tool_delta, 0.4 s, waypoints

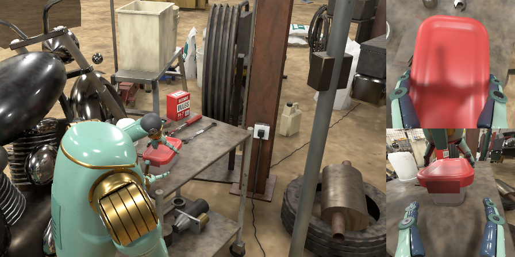R -107 712 1098, 22 19 96, 97 0 -22, 83, tips 0 -50 96, 0 49 97. L -85 689 1201, 17 84 52, 95 0 -31, 83, tips 0 55 93, 0 -55 93. Camera 1450, 1 45 89, 100 -3 0

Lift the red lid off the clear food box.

R500500500t500500499i500500500 L497501499506500491500t500494503i500509504
